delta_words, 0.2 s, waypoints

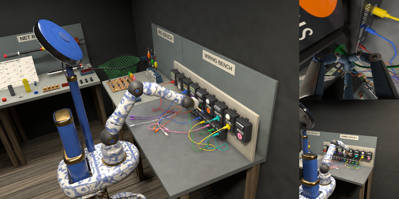R 230 947 1560, 34 56 75, -90 42 9, 2, tips 0 -10 129, 9 2 133, -9 1 133. Base. Camera 1930, -5 49 87, 99 10 0

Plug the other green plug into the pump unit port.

R left 1 tipaway 0 open 21t500489504i508509499m493508499 B500500500
